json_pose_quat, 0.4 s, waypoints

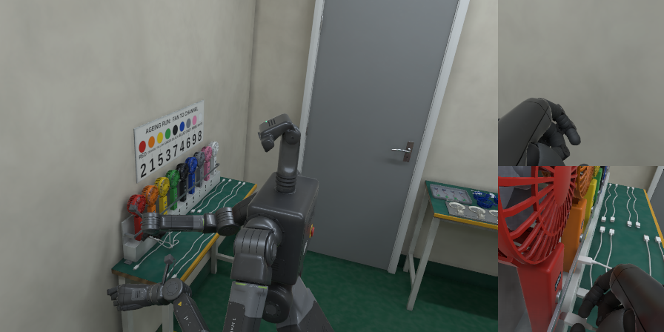R 606 -147 91, 48 -4 -88, -8 -100 0, 2, tips 19 34 107, 18 57 108, 7 45 63, -10 43 56, -22 41 51. L 438 249 163, 67 -33 -67, -66 -67 -34, 12, tips 17 -28 107, 17 -66 108, 7 -44 74, -10 -40 66, -22 -40 59. Base. Camera -197 1015 1023, 27 -88 -38, -94 -32 7
{"right": {"position": [0.606, -0.147, 0.091], "rotation": [0.008, 0.968, -0.041, 0.248], "gripper": 0.002, "thumb": [0.019, 0.034, 0.107], "index": [0.018, 0.057, 0.108], "middle": [0.007, 0.045, 0.063], "ring": [-0.010, 0.043, 0.056], "little": [-0.022, 0.041, 0.051]}, "left": {"position": [0.438, 0.249, 0.163], "rotation": [0.004, -0.817, 0.407, -0.409], "gripper": 0.012, "thumb": [0.017, -0.028, 0.107], "index": [0.017, -0.066, 0.108], "middle": [0.007, -0.044, 0.074], "ring": [-0.010, -0.040, 0.066], "little": [-0.022, -0.040, 0.059]}, "base": [0.000, 0.000, 0.000]}

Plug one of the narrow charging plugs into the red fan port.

{"right": {"position": [0.606, -0.147, 0.089], "rotation": [0.000, 0.968, 0.010, 0.249], "gripper": 0.001, "thumb": [0.019, 0.044, 0.102], "index": [0.020, 0.047, 0.102], "ring": [-0.010, 0.043, 0.057], "little": [-0.021, 0.042, 0.052]}, "left": {"rotation": [0.004, -0.816, 0.407, -0.409], "little": [-0.021, -0.039, 0.058]}}
